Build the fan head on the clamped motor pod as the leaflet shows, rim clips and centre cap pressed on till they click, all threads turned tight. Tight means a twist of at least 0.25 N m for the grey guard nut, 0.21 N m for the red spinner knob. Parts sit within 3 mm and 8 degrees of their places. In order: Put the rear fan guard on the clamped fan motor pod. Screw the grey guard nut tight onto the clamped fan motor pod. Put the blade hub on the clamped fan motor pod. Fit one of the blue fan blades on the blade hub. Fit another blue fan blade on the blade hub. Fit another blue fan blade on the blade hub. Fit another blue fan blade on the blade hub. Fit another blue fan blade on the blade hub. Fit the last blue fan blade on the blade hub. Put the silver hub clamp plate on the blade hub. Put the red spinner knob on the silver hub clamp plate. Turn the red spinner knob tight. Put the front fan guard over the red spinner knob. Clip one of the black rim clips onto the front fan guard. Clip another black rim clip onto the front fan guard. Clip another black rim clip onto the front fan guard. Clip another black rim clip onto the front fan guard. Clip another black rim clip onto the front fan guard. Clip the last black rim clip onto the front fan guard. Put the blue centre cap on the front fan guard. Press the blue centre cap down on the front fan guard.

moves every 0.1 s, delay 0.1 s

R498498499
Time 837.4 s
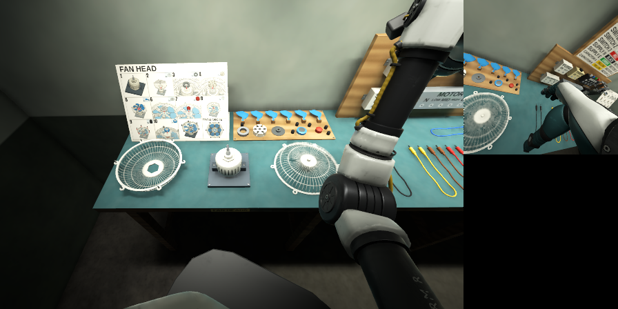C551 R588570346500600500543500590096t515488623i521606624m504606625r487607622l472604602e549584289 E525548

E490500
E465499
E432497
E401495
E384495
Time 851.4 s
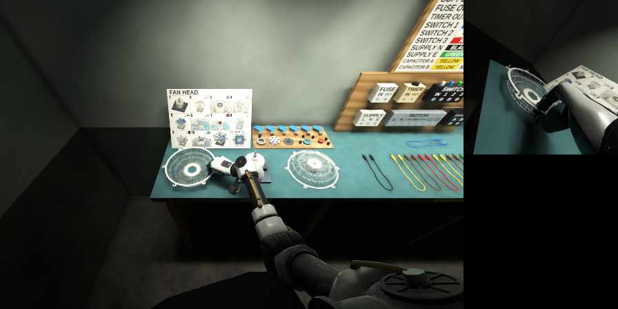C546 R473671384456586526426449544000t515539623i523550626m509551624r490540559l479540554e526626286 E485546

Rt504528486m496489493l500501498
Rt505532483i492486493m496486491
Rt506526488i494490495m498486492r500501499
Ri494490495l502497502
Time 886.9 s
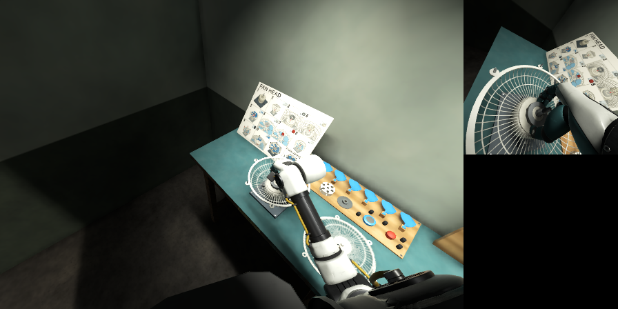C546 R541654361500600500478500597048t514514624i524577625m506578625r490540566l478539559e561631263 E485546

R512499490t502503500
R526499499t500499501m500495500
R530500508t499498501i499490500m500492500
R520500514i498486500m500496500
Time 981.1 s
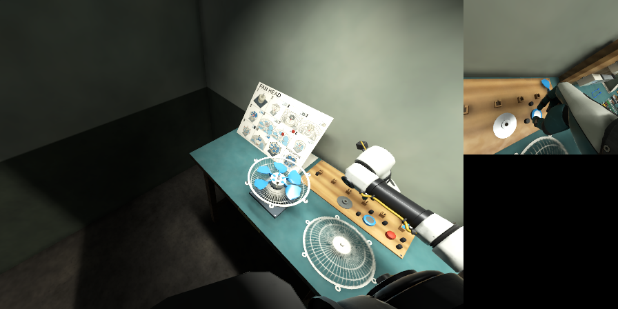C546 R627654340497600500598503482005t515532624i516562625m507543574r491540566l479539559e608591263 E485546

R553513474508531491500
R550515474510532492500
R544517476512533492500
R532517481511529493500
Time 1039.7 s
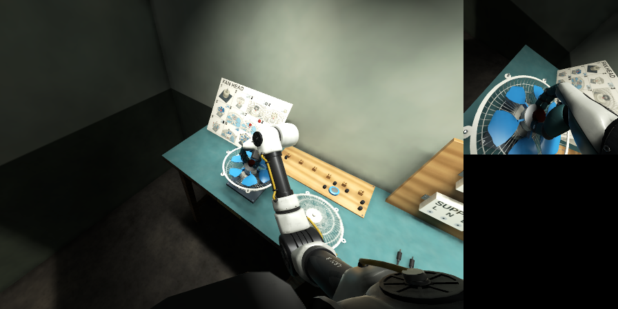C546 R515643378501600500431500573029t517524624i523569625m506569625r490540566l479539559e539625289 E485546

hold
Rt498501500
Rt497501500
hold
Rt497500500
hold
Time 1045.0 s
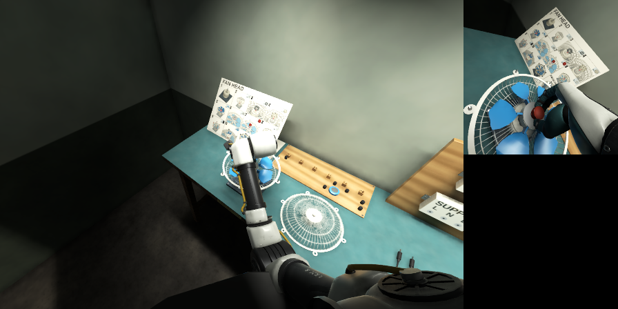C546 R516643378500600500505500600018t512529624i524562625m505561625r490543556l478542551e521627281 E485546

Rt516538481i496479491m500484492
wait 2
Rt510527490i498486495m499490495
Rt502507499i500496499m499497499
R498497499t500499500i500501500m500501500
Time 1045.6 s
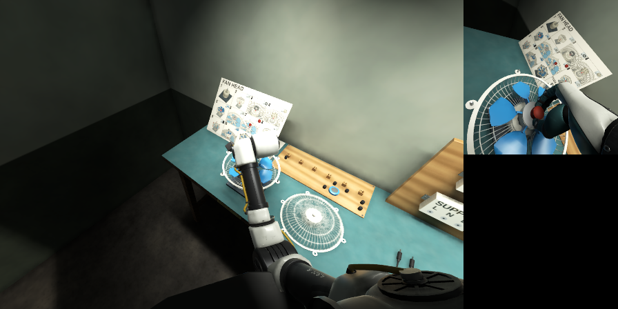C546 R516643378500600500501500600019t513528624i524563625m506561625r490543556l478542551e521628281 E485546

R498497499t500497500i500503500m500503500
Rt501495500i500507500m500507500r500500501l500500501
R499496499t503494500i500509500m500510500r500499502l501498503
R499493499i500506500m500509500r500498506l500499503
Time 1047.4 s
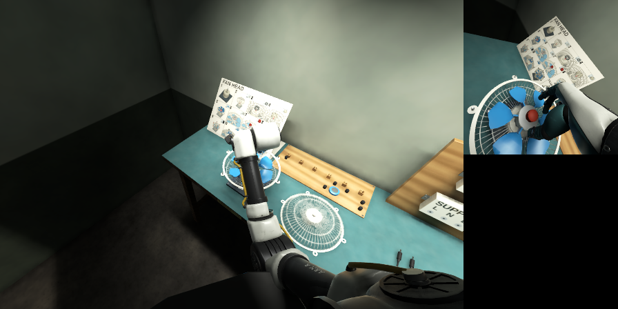C546 R516636378500600500502500600057t515499625i519597627m505546595r490541566l478539560e520626284 E485546

Rt500493498i497506498m501499490
Rm500500496
hold
hold
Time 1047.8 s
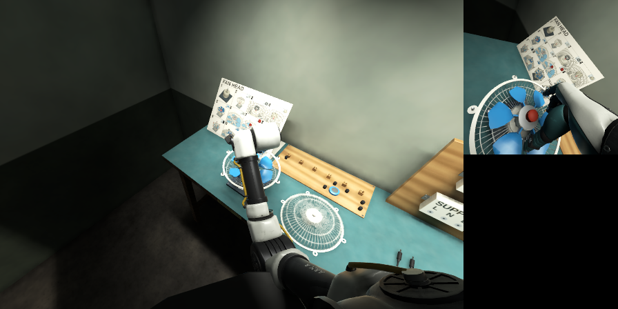C546 R516636378500600500502500600071t515488623i515606624m506543575r490540567l478539560e520626284 E485546

R505491495499505501500t501515502i500488502
R513486490498510501500t500518499
R528488481497516501500t500516497i500487501
R541497472497521500500t500511490i500489492
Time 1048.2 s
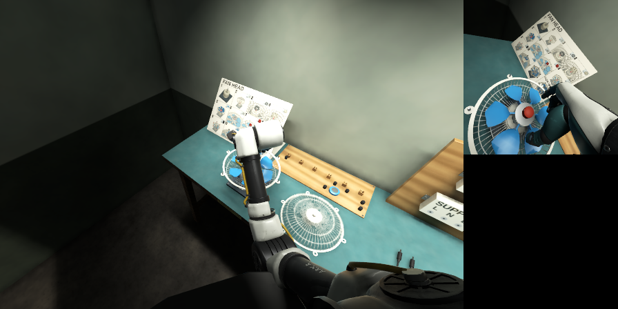C546 R522633374498600498514503599048t515505622i515593626m506543574r490540567l479539560e523626284 E485546

R549504466497523499500t501511485i500489488
R550509464498522498500t501510487i501489483
R548513463498521497500t501512492i501490489
R546517463498521497500i501490494
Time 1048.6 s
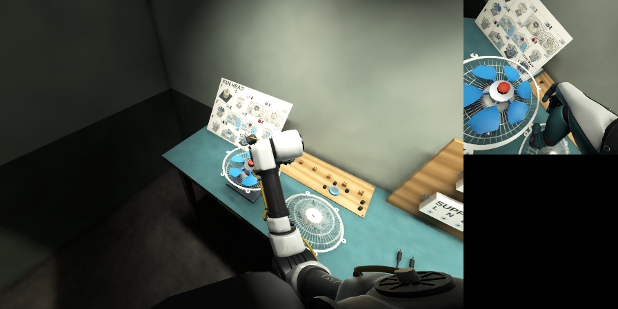C546 R541636360499600495544505590027t516518608i516577609m506543574r490540567l479539560e537632275 E485546

R545520463499520496500i501491499
R543523464499519496500t501507500i501495500
R541527464500518496500t501505499i501495500
R539530465501517497500t499498499i500497499r500500499
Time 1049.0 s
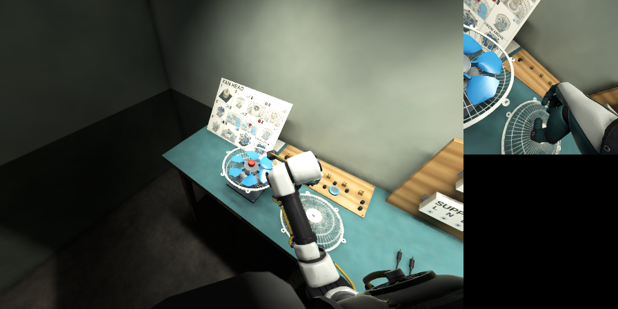C546 R560646345502600494567503574014t517527607i517568608m506543574r490540567l479539560e555633259 E485546

R535533467502516498500t500504497i502490496m500500498r500500497l500500498
R530534471503515500500t500501500i500499500m500500501r500501500l501500500
R520529480504511501500m500500501r500500501
R510522490503506501500t501503500i500498500m500501500r500500501l501500500
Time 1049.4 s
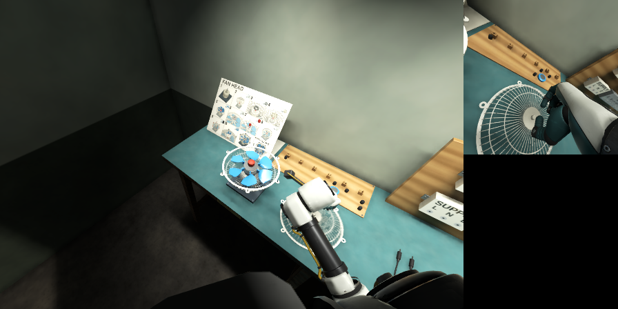C546 R572660334502600498581500559010t517528606i518565607m506543574r490540566l479539559e570629243 E485546

R503512497502503501500t500500501i499501501m500501500l500500501
R500505499
R499501500m500500501
Rt500499500i500501500
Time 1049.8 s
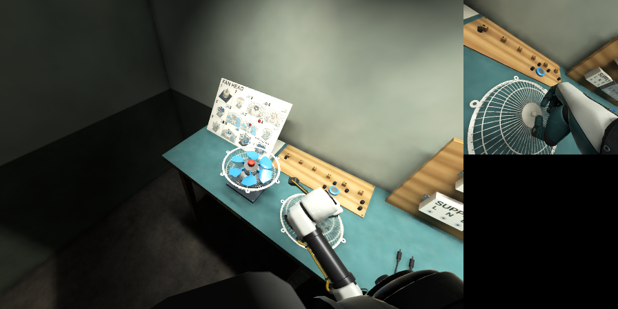C546 R573664333500600500582500557011t517529607i517565608m506544574r490540566l479539560e571629241 E485546

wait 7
R499499501
hold
hold
hold
R499505501
R498510501
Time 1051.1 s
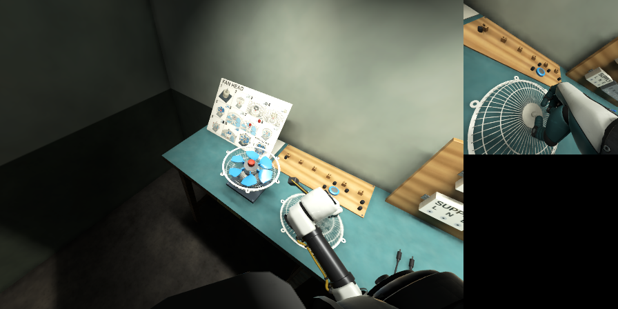C546 R573664333501600500582500557011t517528606i518566608m506544574r490540566l479539560e570629241 E485546

R498513501
R498511501
R499509500
R499506500
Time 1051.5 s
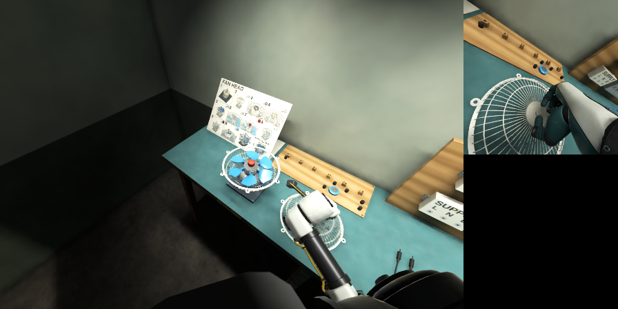C546 R573669334500600500582500557011t517528606i518566608m506544574r490540566l479539560e568630240 E485546

hold
hold
hold
Rt500505500i500495500
hold
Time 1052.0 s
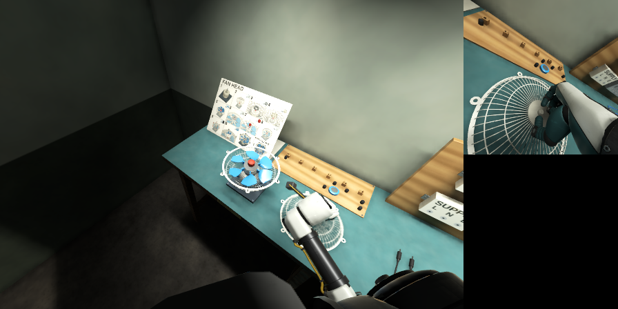C546 R573670333501600500582500557011t517528606i518565608m506544574r490540566l479539560e567630240 E485546

hold
Rt500502500i501495500
Ri501495500
Rt500496500i500495500
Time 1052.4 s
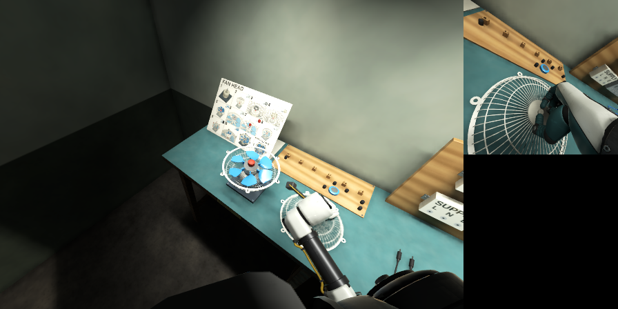C546 R573670333501600500582500557003t517533607i518559608m506544574r490540566l479539560e567630240 E485546

Ri500495500
Rt501505497i501496497m500500499r500500499l500500499
Rt501513495i502491494m500500497r500500497l500500497
Rt502517492i503488491
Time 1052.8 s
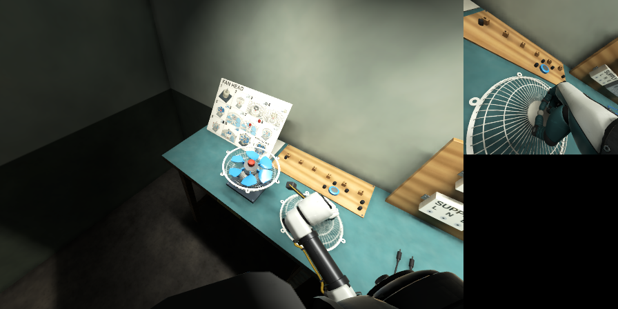C546 R573670333500600500582500557002t518532606i519555607m506544574r490540565l479539559e567630240 E485546

Rm500500497r500500497l501500497
Rt502515492i503486491m500500497r500500497l501501498
Rm500500497r500500497l501501498
Rm500500497r500500497l500500498
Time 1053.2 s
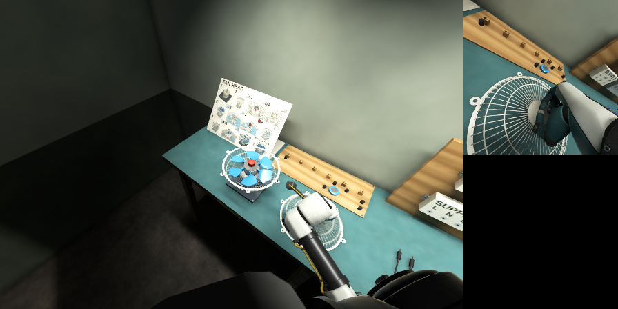C546 R573670333500600500582500557001t517534606i519556608m506544570r490540561l479540556e567630240 E485546

hold
Rm500500497r500501498l501497500
Rm500500498
Rl502498501
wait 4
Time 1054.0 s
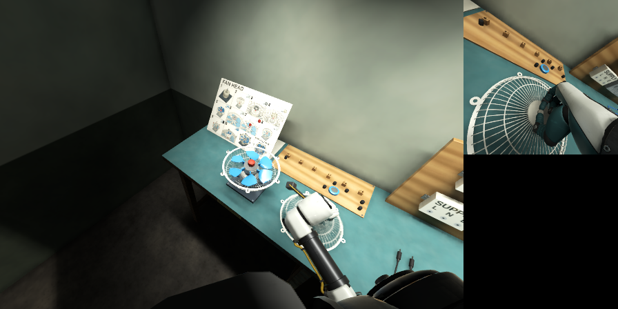C546 R573670333501600500582500557001t518534606i519556608m506544566r491541559l480537555e568630240 E485546

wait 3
R499488501
R499474501500499500500
R498460500500496500500
R496453498500493500500
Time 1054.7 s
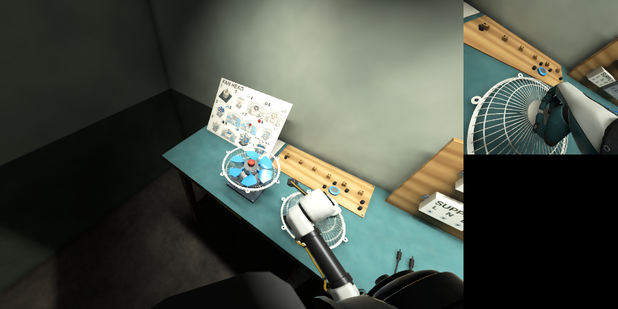C546 R573662333500600500581500559001t518534606i519556608m506544566r491541559l480537555e571628241 E485546

R493448497500490500500
R489447499500488500500
R483450503500486499500
R476454510500484499500
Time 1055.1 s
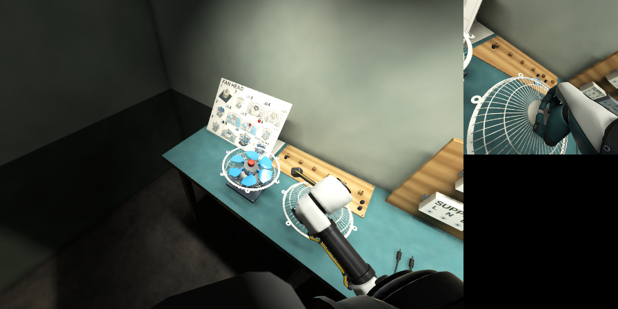C546 R569642333501600501570499571001t518534606i519556608m506544566r491541559l480537555e581623246 E485546

R469462520500482500500
R464471528500481501500
R462481533500482501500
R461487535500482501500
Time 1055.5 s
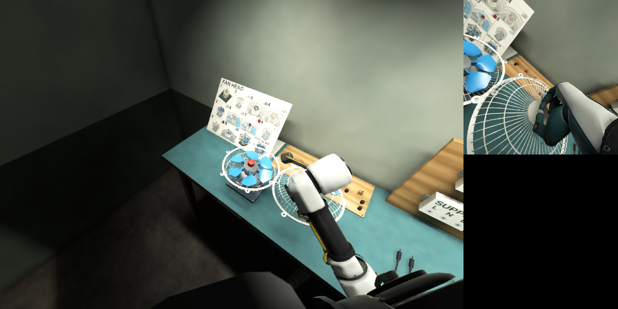C546 R556630343500600501550499586001t518534606i519556608m506544566r491541559l480537555e564630261 E485546

R460492536500483500500
R460494535500484500500
R458495534500485500500
R459495533500485500500
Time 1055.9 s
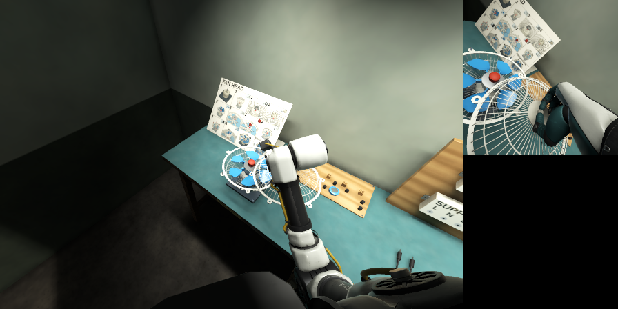C546 R541627357500600500529500596001t518534606i519556608m506544566r491541559l480537555e540632275 E485546

R459497532500485500500
R459498532501485500500
R459499532501485500500
R462501530501484500500
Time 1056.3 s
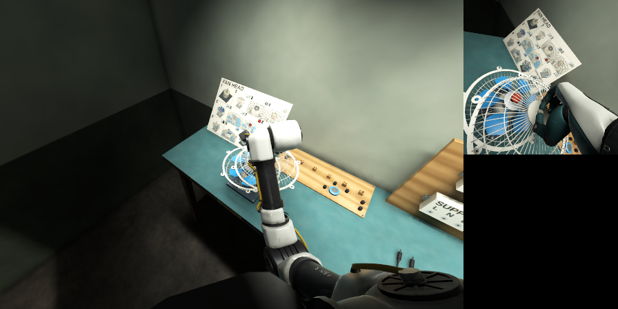C546 R524627371500600500508500600001t518534606i519556608m506544566r491541559l480537555e525627284 E485546

R472505521501486500500
R483508511501490500500
R492506504501494501500
R497502501
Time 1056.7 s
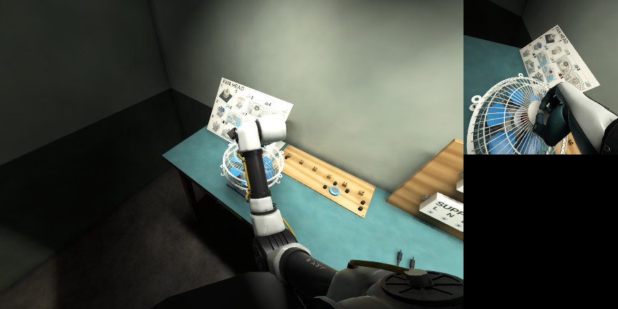C546 R516630378500600500492500600001t518534606i519556608m506544566r491541559l480537555e522624287 E485546

R499499499500499500500
R499499499
hold
hold
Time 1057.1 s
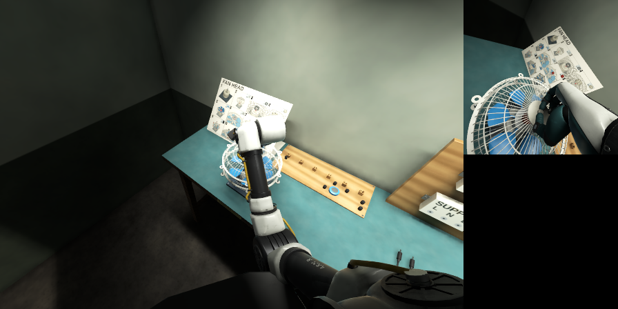C546 R516631378500600500491500600001t518534606i519556608m506544566r491541559l480537555e522624287 E485546

hold
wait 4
R500497497
hold
hold
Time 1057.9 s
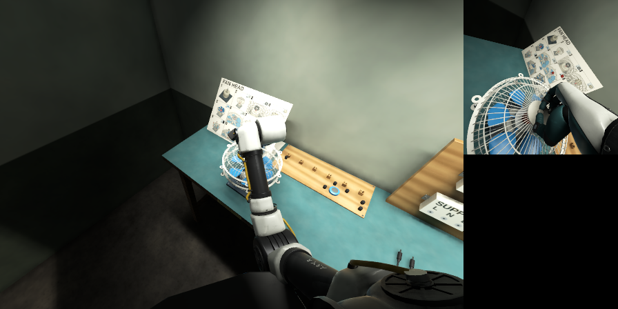C546 R516630378500600500491500600001t518534606i519556608m506544566r491541559l480537555e522625287 E485546

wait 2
R499499498501498501500
R499501498502496501500
R500503498502497501500
R500504498
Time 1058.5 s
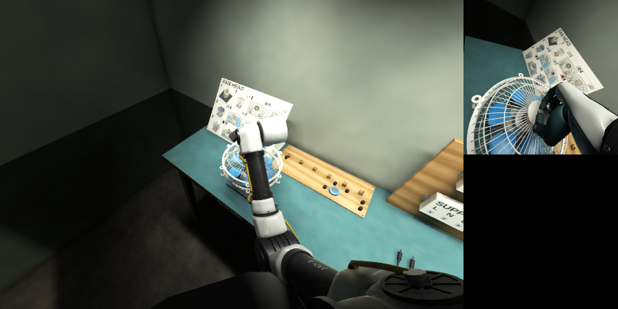C546 R516631378499600502488498599001t518534606i519556608m506544566r491541559l480537555e524626286 E485546

R500504498
R499504499
R499504499
R499504499
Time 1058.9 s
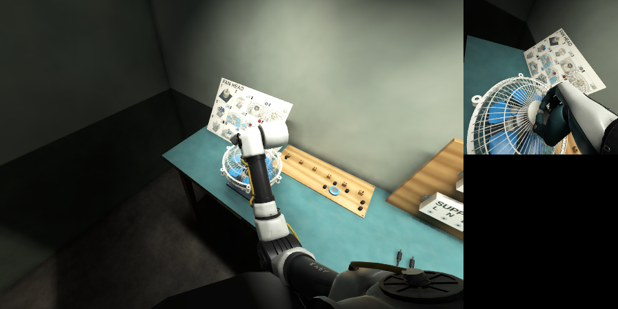C546 R516634378498600502488498599001t518534606i519556608m506544566r491541559l480537555e524626285 E485546

R499504499
R499503499
R499502498
R499502498
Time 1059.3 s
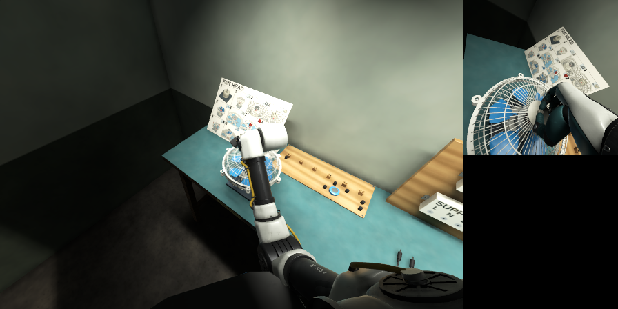C546 R516636378498600502488498599001t518534606i519556608m506544566r491541559l480537555e524627284 E485546

R499503499
R499503499
R500502499
R500502499
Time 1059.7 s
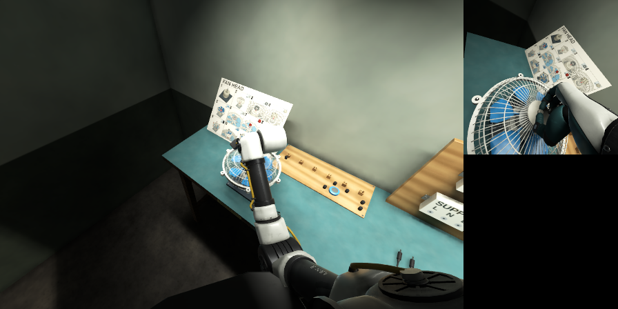C546 R516638378498600502488498599001t518534606i519556608m506544566r491541559l480537555e525627283 E485546

R499502499
R499501498
R499500498
R499500499
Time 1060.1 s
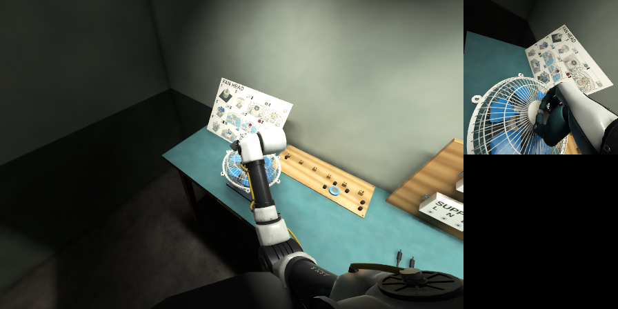C546 R516639378498600502488498599001t518534606i519556608m506544566r491541559l480537555e525628282 E485546

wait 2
Rt501511494i502489493l500500501
Rt501504498i501496498l500500501
Rt500499500i500501500l501500500
Rt500496501i500503500l501500500
Rt500494501i499505500
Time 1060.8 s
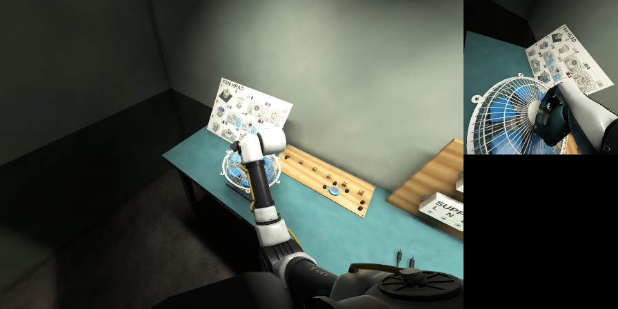C546 R516640378498600502488498599003t518533606i519558608m506544566r491541559l480537555e525628282 E485546

Rt500494500i499508500m500500504r500500502l500500501
Rt500499500i499506500m500500506r500498503l499501503
Ri499503500m500500506r500499506l499501502
R500496498m500500504
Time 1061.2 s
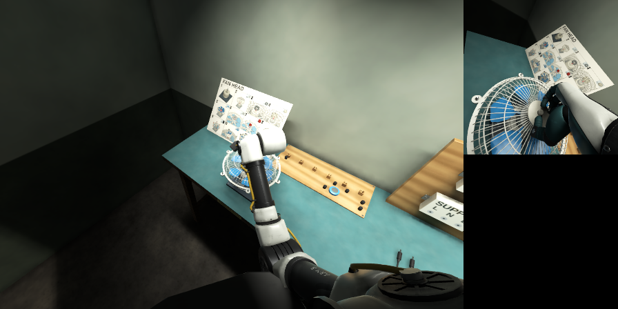C546 R516640378498600502488498599010t518529607i518565608m506544571r491539562l479538558e525628282 E485546

R500486498m500500503l500501501
R502477499501499500500
R516477500501493502500t499500499r499501501
R534484501500487503500l500500501
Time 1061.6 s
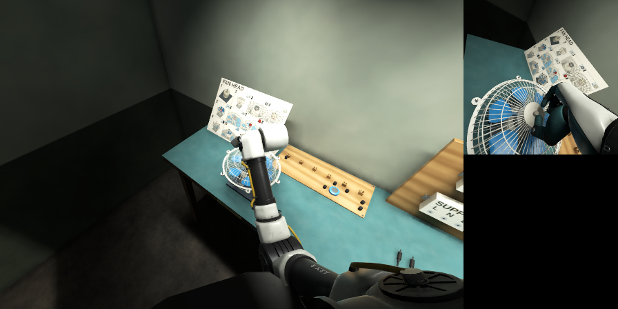C546 R518633378497600503484497599009t518529607i517565608m506544574r490540565l479539558e529627285 E485546

R552493501500485501500
R560500500500486499500
R562507498499488497500
R560511497499489496500
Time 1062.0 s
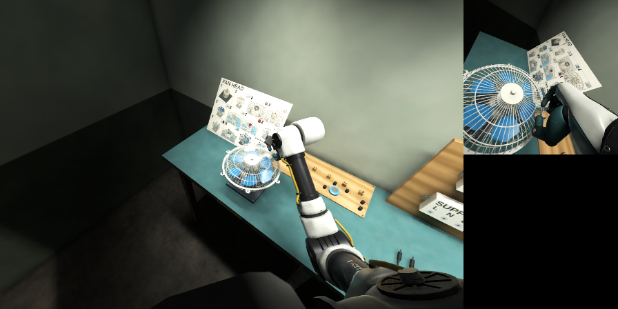C546 R541634378498600502465498594010t517529606i517565608m506544574r490540566l478539559e562622285 E485546

R558515496498491496500
R558517495498492495500
R559518494498493495500
R558519493499494496500
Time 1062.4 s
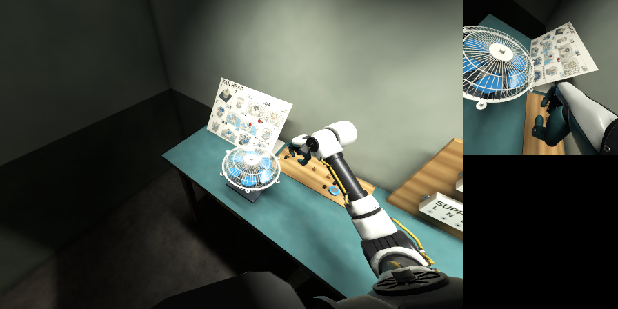C546 R565641376505600499454503589010t517529606i517565608m506544574r490540566l478539559e587611279 E485546

R558520492499495496500
R558521491500496496500
R557522489501496496500
R556522488502496497500
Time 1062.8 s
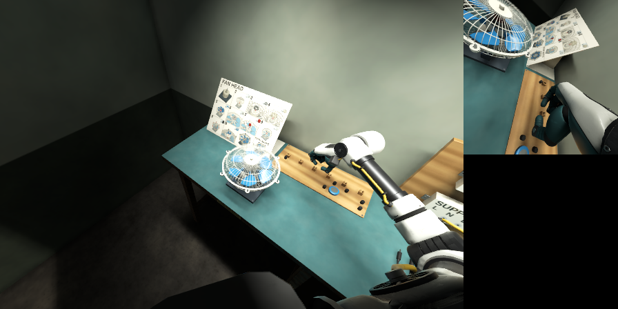C546 R589650373510599499449506586010t517529606i517565608m506544574r490540566l478539559e600599274 E485546

R556524487503496496500
R554525486504497496500
R550527485506497496500
R544528486507497496500
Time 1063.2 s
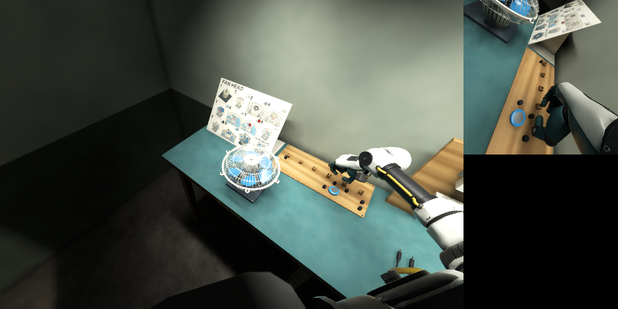C546 R612661368515599505445504583010t517529606i517565608m506544574r490540566l478539559e606592270 E485546

R529525490506498497500
R514520494504499498500
R504511498502499499500
R500504499
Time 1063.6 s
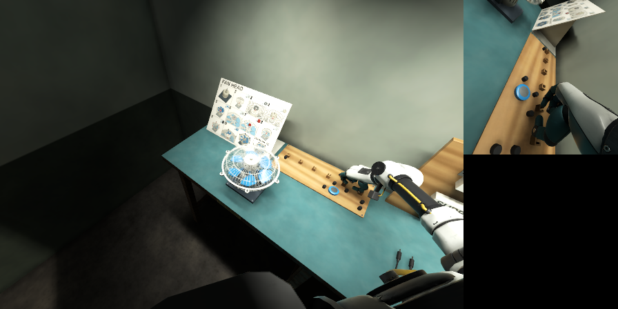C546 R620670365517598512443500582010t517529606i517565608m506544574r490540566l478539559e604594269 E485546

R499500499501500500500
hold
hold
hold
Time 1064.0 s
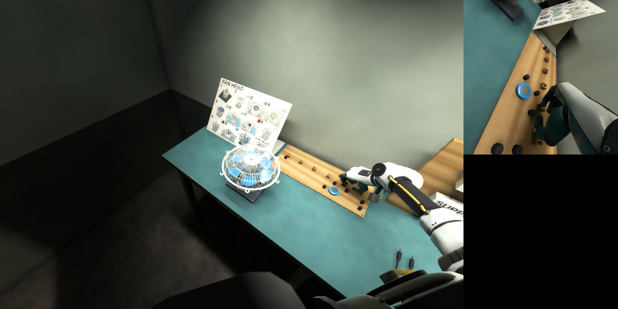C546 R620671365517598512443500582010t517529606i517565608m506544574r490540566l478539559e604595269 E485546

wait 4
R498503499
R498508499
R498511500
R498510500
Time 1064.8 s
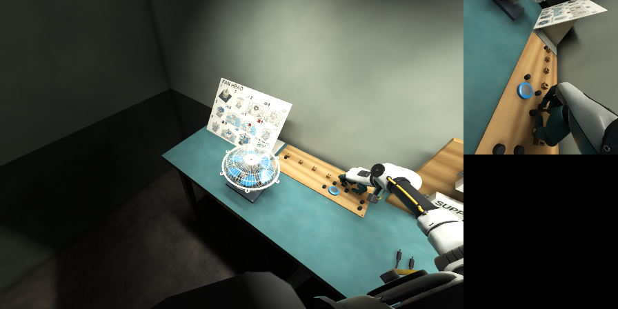C546 R620673365517598512443500582010t517529606i517565608m506544574r490540566l478539559e602597270 E485546

R498508500
R498505499499500500500
R499501499
hold
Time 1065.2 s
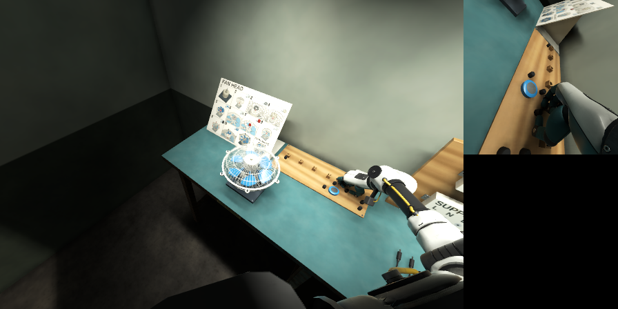C546 R620677365517598512443500582010t517529606i517565608m506544574r490540566l478539559e600600272 E485546

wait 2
Rt501505500i501494499
hold
R498498499t500504500i501495500
Ri501495500
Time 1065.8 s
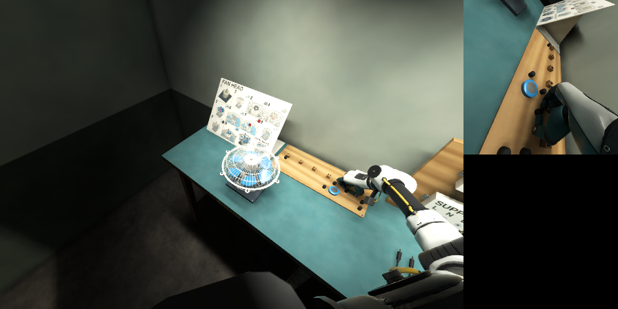C546 R620677365517598512443500582003t518533606i518560607m506544574r490540566l478539559e600600272 E485546

Rt500499500i500498500
Rt500499499i500499499
Rt500502498i500497498m500500497r500500498l501501498
Rt501505497i501496497r500500497
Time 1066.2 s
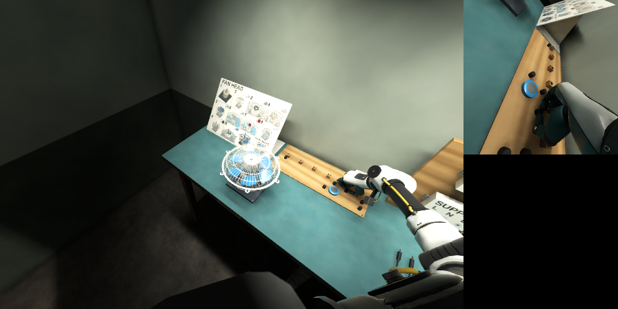C546 R620677365517598512443500582003t518533606i519558607m506544573r490541565l479539559e600600271 E485546

Rm500500497l501501497
Rt500505499i501494498m500500497r500500497
Rm500500497r500500497l500500498
Rm500500497l500500498
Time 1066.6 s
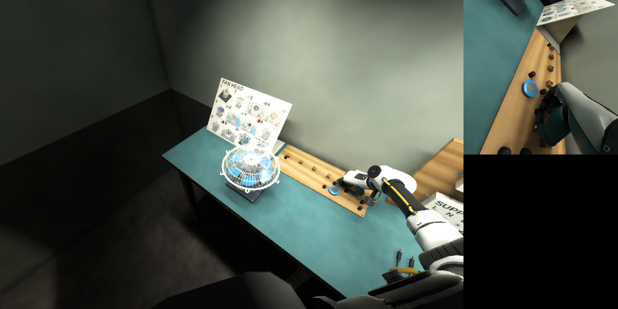C546 R620677365517598512443500582001t518534606i519557608m507544569r490540562l479540556e600600271 E485546

Rt500505498i501494497m500500497r500500497l500500498
R499497499t500506498i501493497m500500497l500501498
R499487500
R495476501t501506497m500500497r500501497l500501498
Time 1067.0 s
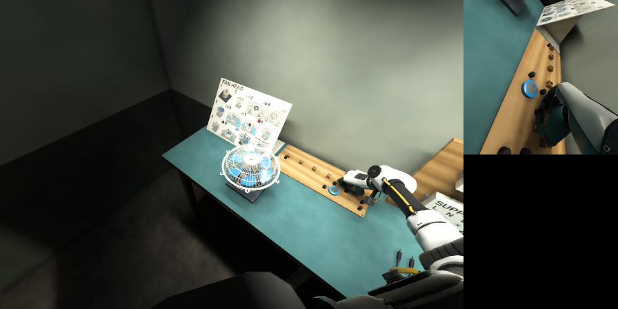C546 R620675365517598511443500582001t518534606i518557608m507544566r490540559l478541553e601599271 E485546

R482466506498498500500
R467465511497497501500
R455465516497497502500m500501499r500501499l500501499
R450469518498497502500
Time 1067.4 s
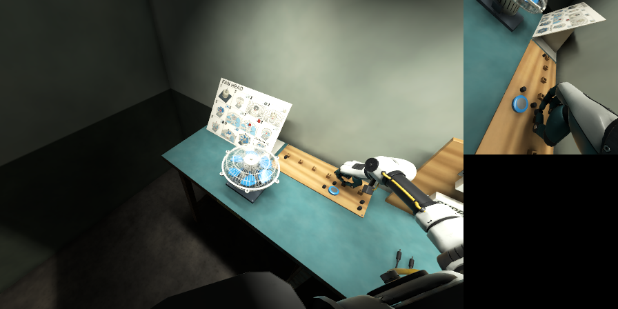C546 R609662370516598509440502580001t518534606i518557609m507544563r490541557l478541551e604594271 E485546

R447472518499497502500
R447474517501498502500
R446474516502498503500
R445475516503498503500
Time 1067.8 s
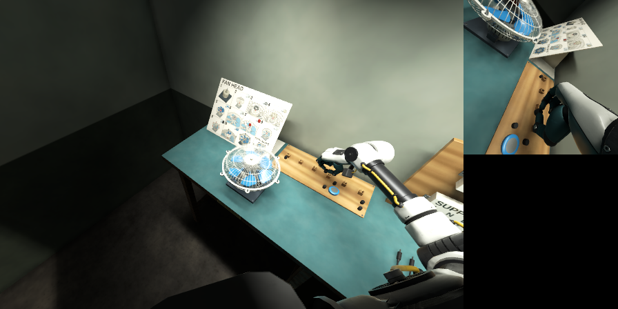C546 R588652377512599510437500578002t518534606i518557609m507545563r490542556l478542551e598601274 E485546

R445476516503499502500
R444478515504500501500
R444479514504501501500
R443482513504502500500
